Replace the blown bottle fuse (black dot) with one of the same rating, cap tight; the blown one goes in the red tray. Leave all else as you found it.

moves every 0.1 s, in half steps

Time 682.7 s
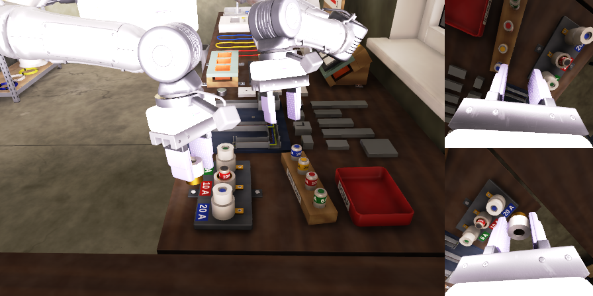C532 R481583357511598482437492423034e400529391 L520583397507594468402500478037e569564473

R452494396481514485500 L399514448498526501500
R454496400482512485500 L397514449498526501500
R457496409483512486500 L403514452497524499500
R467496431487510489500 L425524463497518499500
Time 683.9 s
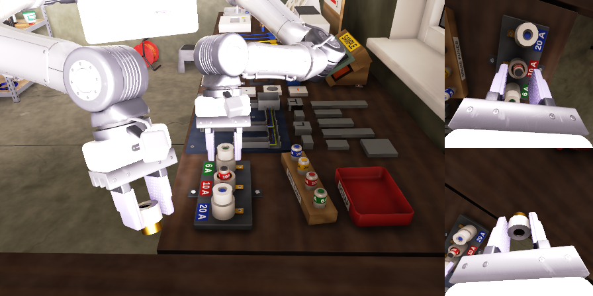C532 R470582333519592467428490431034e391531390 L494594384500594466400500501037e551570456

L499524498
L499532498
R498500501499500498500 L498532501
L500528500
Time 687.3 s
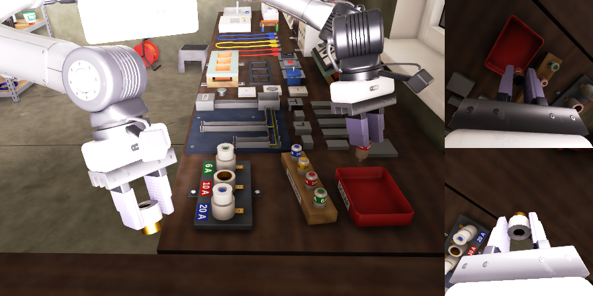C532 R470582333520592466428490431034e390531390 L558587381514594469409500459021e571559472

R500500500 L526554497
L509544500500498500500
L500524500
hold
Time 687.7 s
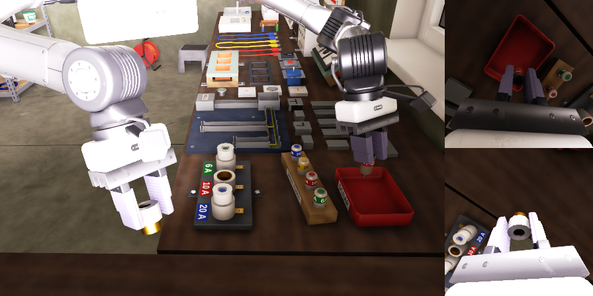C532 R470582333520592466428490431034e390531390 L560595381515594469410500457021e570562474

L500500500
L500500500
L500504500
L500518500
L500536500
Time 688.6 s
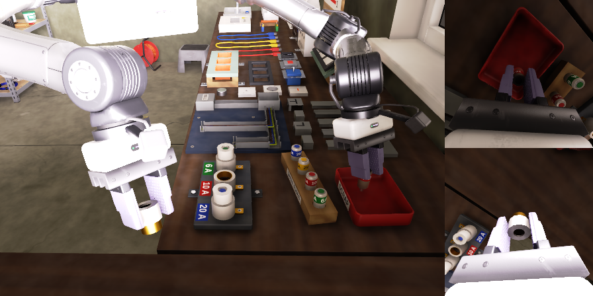C532 R470582333520592466428490431034e390531390 L560604381515594469410500457021e569566475

L500508500
hold
hold
L500500500500500500516
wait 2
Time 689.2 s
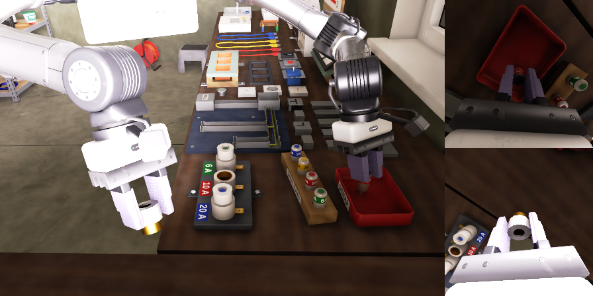C532 R470582333520592466428490431034e390531390 L560605381515594469410500457021e569566475

hold
hold
hold
L500488500
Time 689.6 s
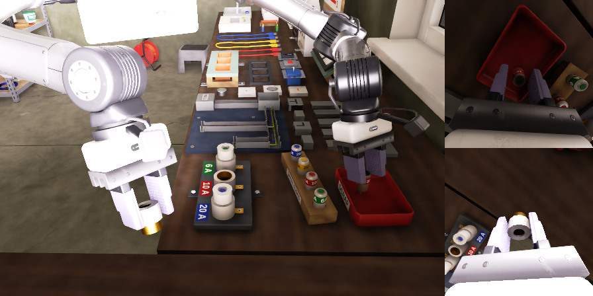C532 R470582333520592466428490431034e390531390 L560605381515594469410500457037e569566475

L500466500
L493446499
L478436498500504500500
L449448498500510500500
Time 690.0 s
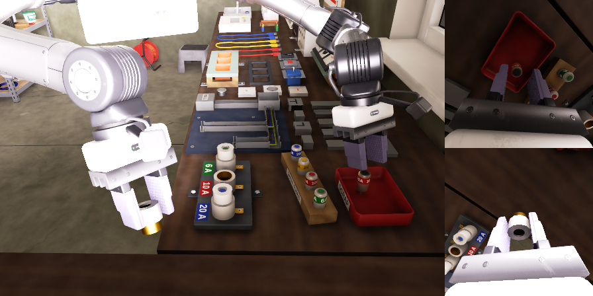C532 R470582333520592466428490431034e390531390 L558596381515594469409500458037e570563474

L417472498498516501500
L402496499497518499500
L405506497499516498500
L428514498500512500500
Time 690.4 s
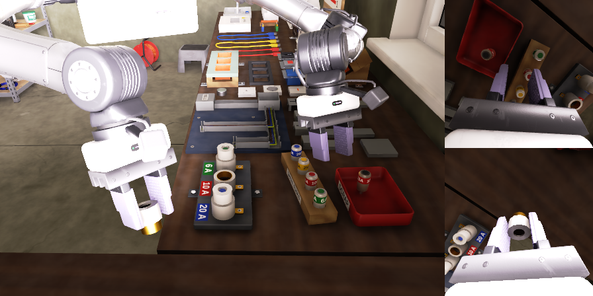C532 R470582333520592466428490431034e390531390 L541592380512593466405500469037e567564470

L461522499500508500500
L487524500
L496514502
hold
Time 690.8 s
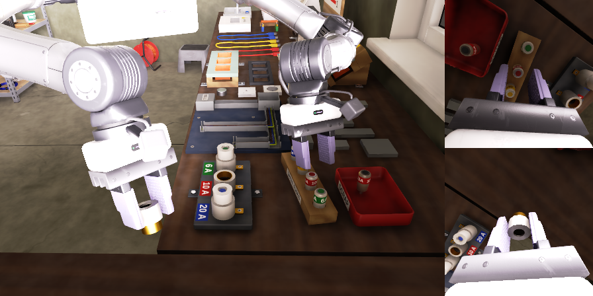C532 R470582333520592466428490431034e390531390 L535596380511593466404501472037e565566469

hold
hold
hold
hold
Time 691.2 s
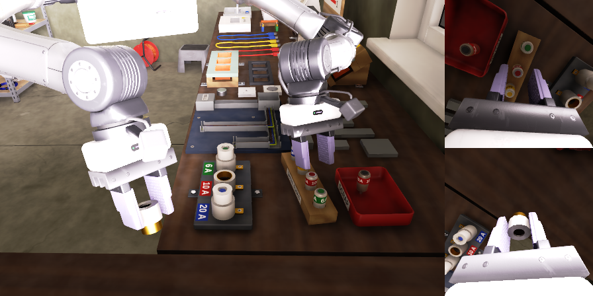C532 R470582333520592466428490431034e390531390 L535596380510593466404500472037e565566469

hold
hold
hold
hold
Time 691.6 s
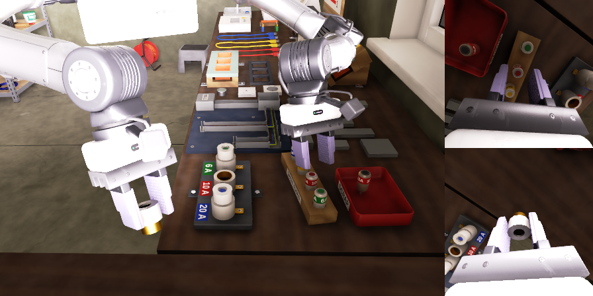C532 R470582333520592466428490431034e390531390 L535596380510593466404500472037e565566469

hold
hold
hold
hold
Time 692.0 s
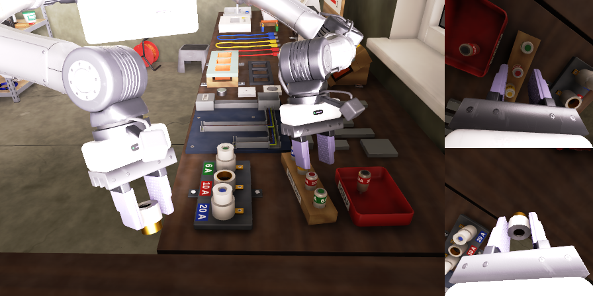C532 R470582333520592466428490431034e390531390 L535596380510593466404500472037e565566469

hold
hold
L500512500
L500524500
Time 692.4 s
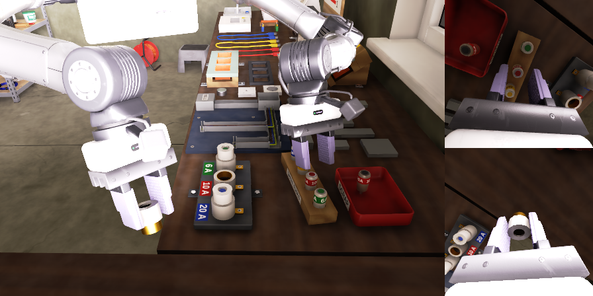C532 R470582333520592466428490431034e390531390 L535597380510593466404500472037e565566469

L500532500
L500530500
L500528500
L500524500
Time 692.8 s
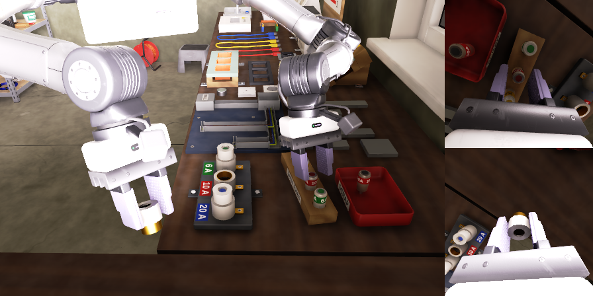C532 R470582333520592466428490431034e390531390 L535602380510593466404500472037e564569470

L500514500
hold
hold
L500500500500500500480
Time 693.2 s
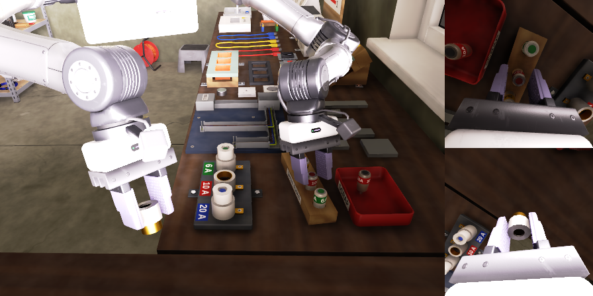C532 R470582333520592466428490431034e390531390 L535605380510593466404500472037e564570470

hold
hold
hold
hold
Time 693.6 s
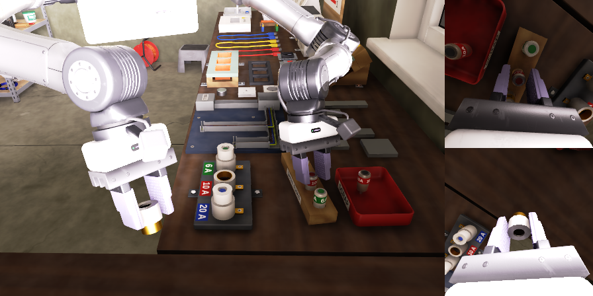C532 R470582333520592466428490431034e390531390 L535605380510593466404500472026e564570470

hold
hold
hold
L500500500500500500495
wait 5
L500484500
L500468500
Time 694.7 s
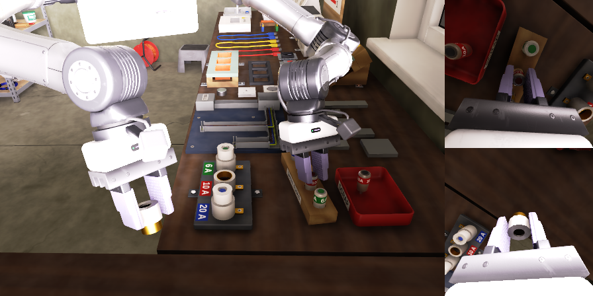C532 R470582333520592466428490431034e390531390 L535604380510593466404500472021e564569470

L499448498
L499436498
L487424500500504500500
L470422503500506500500
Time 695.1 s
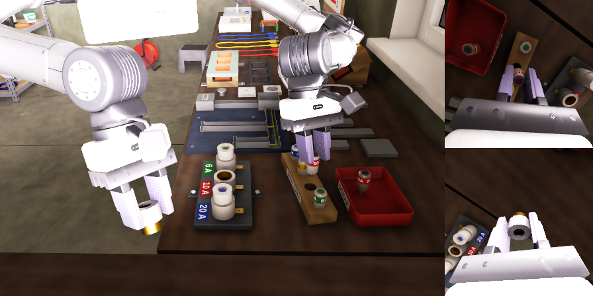C532 R470582333520592466428490431034e390531390 L534591380510593465404500473021e565564468

L437442505500512500500
L408472507501518502500
L393492508501522502500
L391498509500522500500
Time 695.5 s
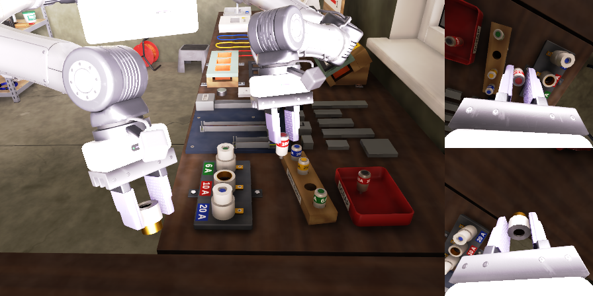C532 R470582333520592466428490431034e390531390 L518583382506593465401500484021e561563462

L396498509500522500500
L402500508500520500500
L420512507500516500500
L444524506500512500500
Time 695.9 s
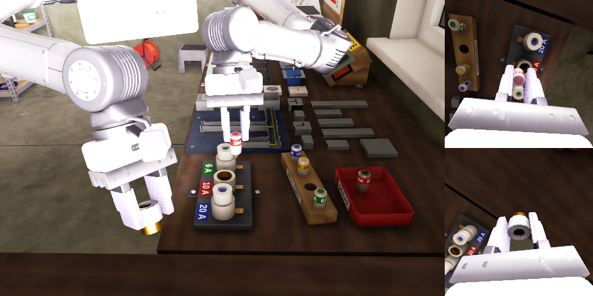C532 R470582333520592466428490431034e390531390 L498584384501593464400501498021e553565455

L472532504
L489532501
L498522501
hold
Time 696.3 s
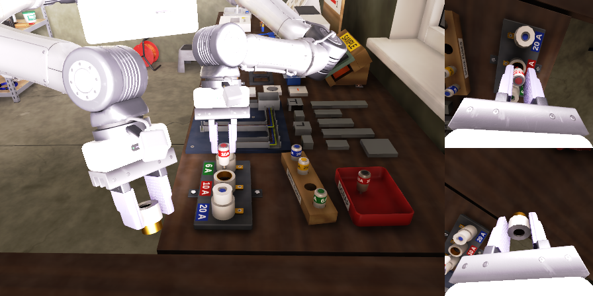C532 R470582333520592466428490431034e390531390 L494590384500593464400500501021e551568455

hold
hold
L500518500
L500536500
L500544500
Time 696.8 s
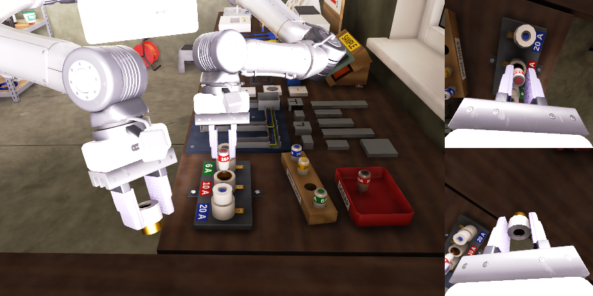C532 R470582333520592466428490431034e390531390 L494594384500593464400500501021e551570456

L500538500
L500530500
L500524500
L500520500
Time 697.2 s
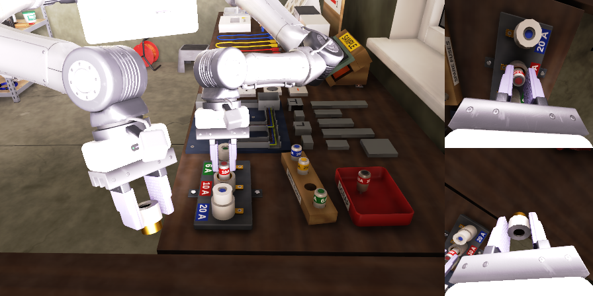C532 R470582333520592466428490431034e390531390 L494600384500593464400500500021e550573457

L500518500
hold
hold
hold
L500502500500500500517
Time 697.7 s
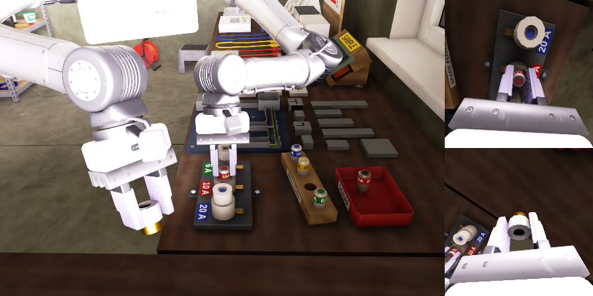C532 R470582333520592466428490431034e390531390 L494602384500593464400500500021e550574458

hold
hold
hold
hold
hold
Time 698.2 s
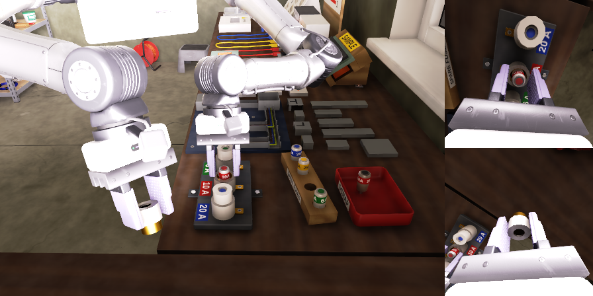C532 R470582333520592466428490431034e390531390 L494603384500593464400500500038e550574458

hold
hold
L500488500
L500466500
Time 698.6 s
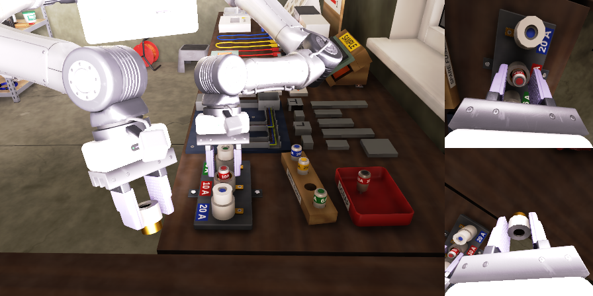C532 R470582333520592466428490431034e390531390 L494603384500593464400500500038e550574458

L504446503
L513434507500498500500
L531436519500492500500
L555448538503486501500
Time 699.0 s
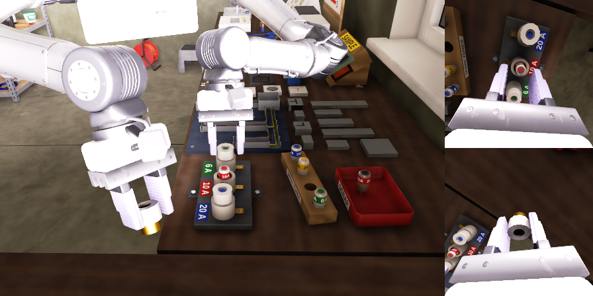C532 R470582333520592466428490431034e390531390 L496590386501593464400500498038e553569457

R507502512502498504500 L574464553503482501540
R515502533504492507500 L583472560503482501540
R527502558508484511500 L585476560503480501540
R537504580511478517500 L584474559503480501540
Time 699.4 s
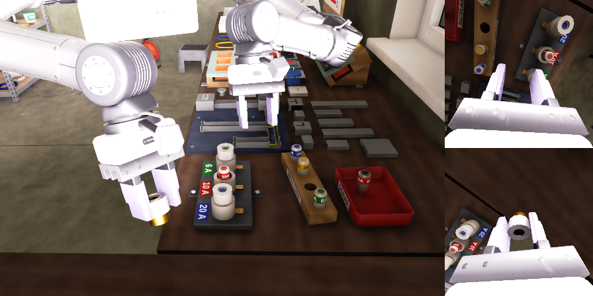C532 R472582337518593468431489429034e392530390 L510584396504594466401500487045e565565468

R545506594514474517500 L584476559504480500540
R547506602516472516500 L585476560504480500536
R547506602516472516500 L585474560503480501500
R547506602517472518500 L584474559500480500500
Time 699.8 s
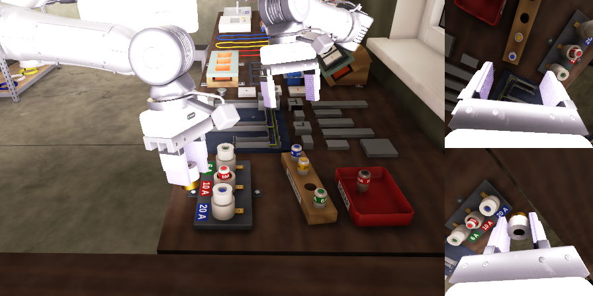C532 R482583359511598482449490415034e399529391 L530578410509595469404500471085e576560484

R546506600518472515500 L583476557500480500500
R546504600518472513500 L578476555502482499500
R539510588516472512500 L563480545502484499500
R531518570512476509500 L545486532502488499500
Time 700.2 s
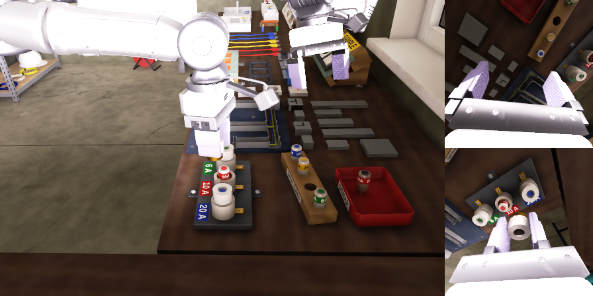C532 R490584377504600494465496406034e409530393 L545573420513595470408500460094e583553499

R519528544508480507500 L527492517500494500500
R510532522506486503500 L511496508500498500500
R504526507503490501500
R500514500
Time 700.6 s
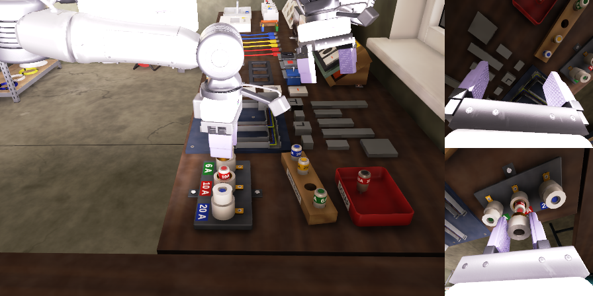C532 R494590386500600500479500402034e414533395 L550572423514595471410500456094e585551503

hold
hold
hold
R499514498
R501528497
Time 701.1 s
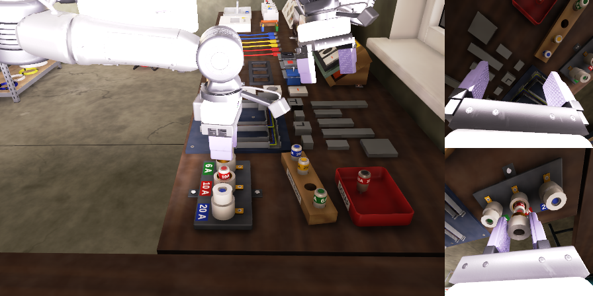C532 R494592386500600500479500402034e413534395 L550572423514595471410500456094e585551503

R502536499
R503532501
R500528500
R499524498
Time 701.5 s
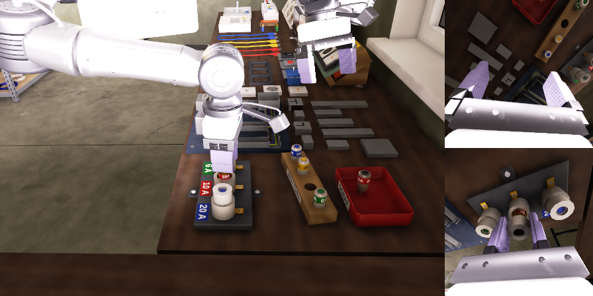C532 R494598385500600500479500402034e414538395 L550572423514595471410500456094e585551503

R500520500
R501516502
R501508502
hold
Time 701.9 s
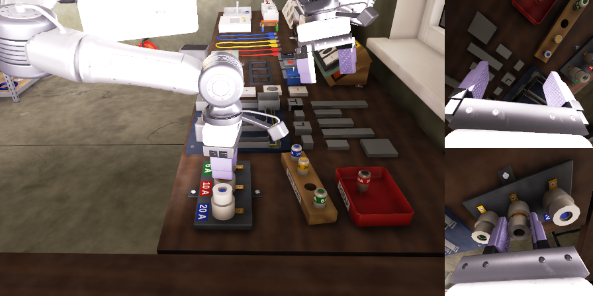C532 R494602385500600500479500402034e415540396 L550572423514595471410500456094e585551503

hold
R500502500500544500500
R500502500500588500500
R500502500500610500500
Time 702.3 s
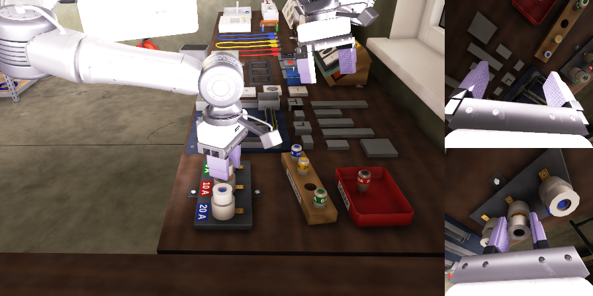C532 R494602385500600500452500412034e414540396 L550572423514595471410500456094e585551503

R500502500500612500500
R500502500500614500500
R500502500500612500500
R498502501500612500500
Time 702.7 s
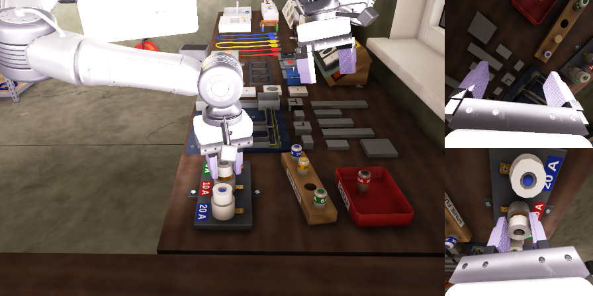C532 R494602385500600500402500483034e414541396 L550572423514595471410500456094e585551503

R498502501500612500500
R498502501500612500500
R499502503500610500500
R499502503500612500500e496514502
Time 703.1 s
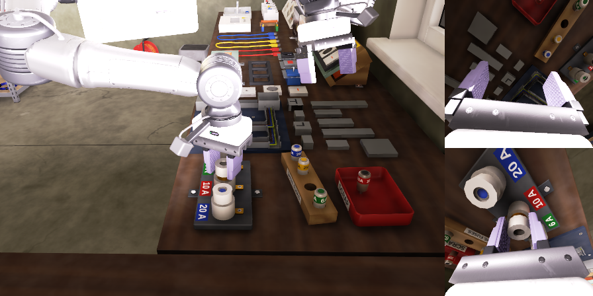C532 R493602385500600500419500558034e414542396 L550572423514595471410500456094e585551503

R499502503500612500500
R501502502500612500500 L500502500
R501502502500610500500
R502502504500612500500
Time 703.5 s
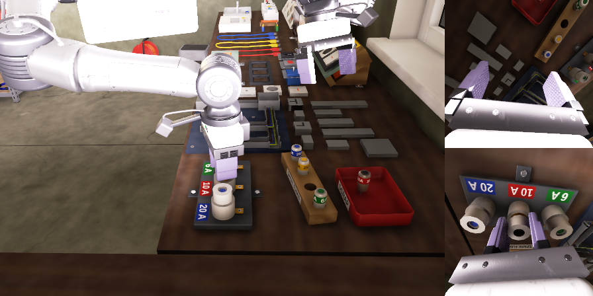C532 R493602385500600500484500599034e413545396 L550572423514595471410500456094e585551503

R502502504500612500500
R502502504500610500500
R502504504500612500500
R504504503500612500500
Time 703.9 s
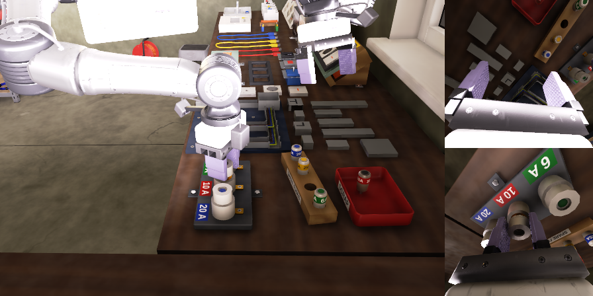C532 R493602386500600500560500580034e413547397 L550572423514595471410500456094e585551503

R504504503500612500500
R504502503500610500500
R503502501500610500500
R503504501500612500500
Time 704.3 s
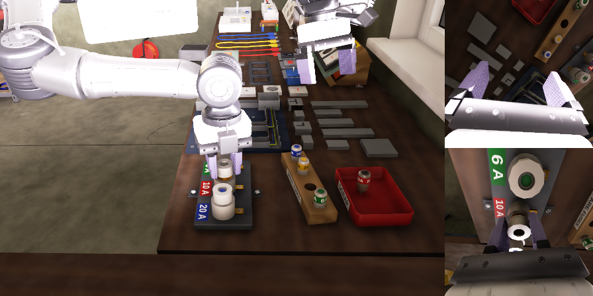C532 R494602386500600500597500524034e413549397 L550572423514595471410500456094e585551503

R503504501500612500500e502522508
R503504501500612500500
R504504500500612500500
R502504499500612500500
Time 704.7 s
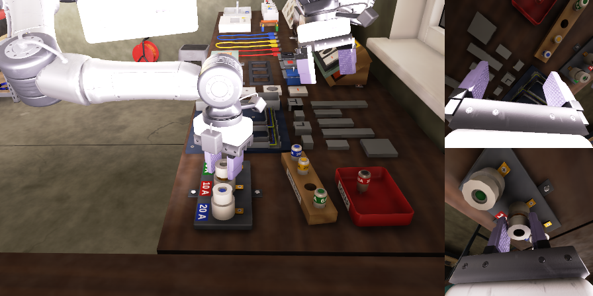C532 R494602386500600500585500447034e413553399 L550572423514595471410500456094e585551503

R502504499500612500500
R502504499500610500500
R502504499500604500500
R502502499500568500500
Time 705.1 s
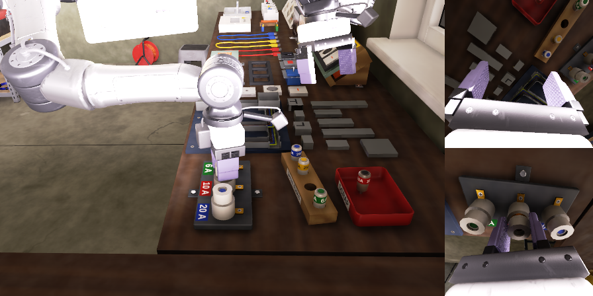C532 R494602386500600500524500403034e414556400 L550572423514595471410500456094e585551503

hold
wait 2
R500502500500500500510
R500502500500500500509
hold
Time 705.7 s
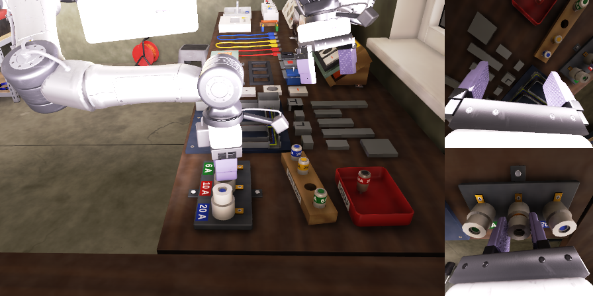C532 R494602386500600500511500401037e414557400 L550572423514595471410500456094e585551503

hold
hold
R502500499
R502500499500474500500
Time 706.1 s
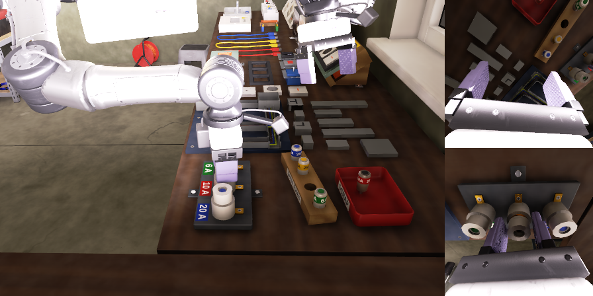C532 R494603385500600500513500401043e414557400 L550572423514595471410500456094e585551503

R500500500500430500500
R500500500500398500500
R500498500500386500500
R500500500500384500500
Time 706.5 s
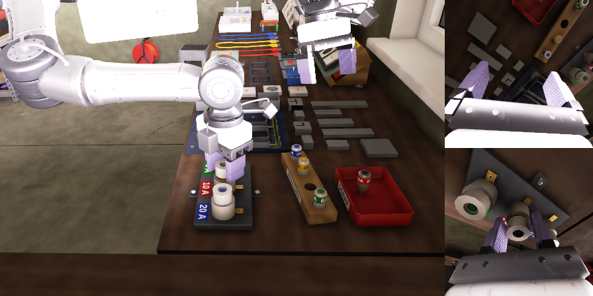C532 R494603386500600500575500433043e414554399 L550572423514595471410500456094e585551503

R500498500502384499500
R498500501500384500500
R500500500500384500500
R500500500500384500500
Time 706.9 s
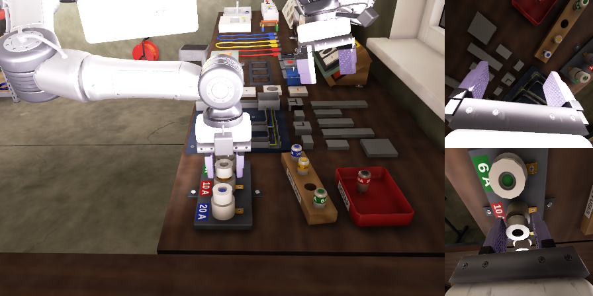C532 R494603386500600500600500500043e413551398 L550572423514595471410500456094e585551503

R500500500500386500500
R500500500500384500500
R500498500500384500500
R500498500500384500500
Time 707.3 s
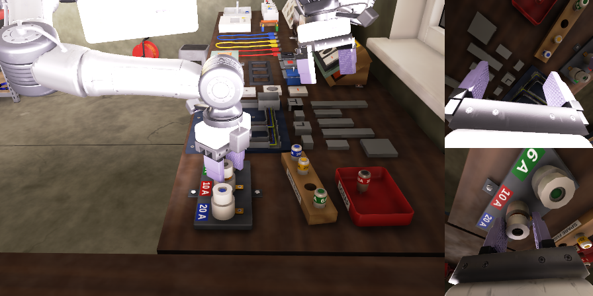C532 R494602386500600500561500580043e414548397 L550572423514595471410500456094e585551503

R500500500500384500500
R497500499500384500500
R500500500500384500500
R500500500500384500500
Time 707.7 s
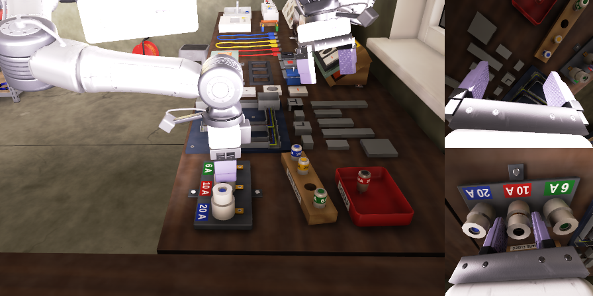C532 R494603386500600500482500598043e414545396 L550572423514595471410500456094e585551503

R500500500500384500500
R500498500500384500500
R500500500501384502500
R500500500501384502500
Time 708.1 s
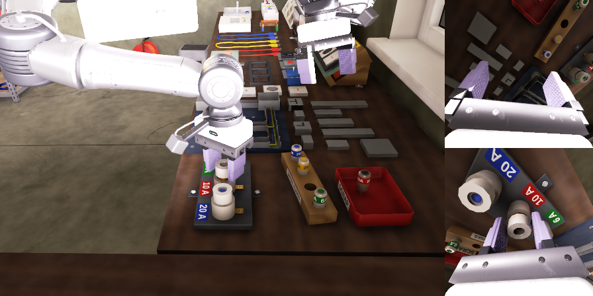C532 R494602386499600500416500554043e414543396 L550572423514595471410500456094e585551503

R500500500500384500500
R500500500502384499500
R500500500500384500500
R500498500500396500500
